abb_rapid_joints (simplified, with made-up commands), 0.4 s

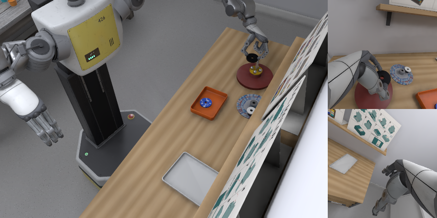R joints 58 116 -28 110 -71 77 -157, 443 -409 496, 0 0 -100, 100 0 0, 104, tips 9 -10 133, 25 112 135, 7 113 135, -11 113 131. L joints 11 98 -34 108 109 -16 34, 560 514 146, 15 -61 -78, -96 -28 4, 28, tips 15 -20 123, 17 -80 124, 7 -49 68, -12 -46 60. Torso joints 729. Base. Camera 1070 -522 1187, -46 41 -78, 73 68 -7
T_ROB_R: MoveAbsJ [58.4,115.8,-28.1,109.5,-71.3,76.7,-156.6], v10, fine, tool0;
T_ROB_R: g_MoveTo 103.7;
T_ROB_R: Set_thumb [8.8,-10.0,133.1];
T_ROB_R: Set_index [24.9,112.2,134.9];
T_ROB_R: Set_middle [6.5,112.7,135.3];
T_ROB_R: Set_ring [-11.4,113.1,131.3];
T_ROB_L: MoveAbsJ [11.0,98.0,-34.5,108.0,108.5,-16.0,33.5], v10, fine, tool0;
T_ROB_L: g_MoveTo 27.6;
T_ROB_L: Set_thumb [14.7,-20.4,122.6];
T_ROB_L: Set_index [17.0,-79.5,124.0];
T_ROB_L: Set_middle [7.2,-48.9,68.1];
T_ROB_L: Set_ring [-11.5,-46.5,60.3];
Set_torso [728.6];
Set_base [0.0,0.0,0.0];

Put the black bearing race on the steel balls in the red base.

T_ROB_R: MoveAbsJ [58.4,115.9,-28.2,109.6,-71.2,76.6,-156.7], v10, fine, tool0;
T_ROB_L: MoveAbsJ [4.9,96.9,-35.1,109.1,59.2,-10.4,86.0], v80, fine, tool0;
T_ROB_L: g_MoveTo 12.3;
T_ROB_L: Set_thumb [15.7,-34.4,118.8];
T_ROB_L: Set_index [19.0,-65.6,119.1];
T_ROB_L: Set_middle [7.2,-49.0,68.0];
T_ROB_L: Set_ring [-11.6,-46.5,60.2];
Set_base [0.1,0.0,0.0];
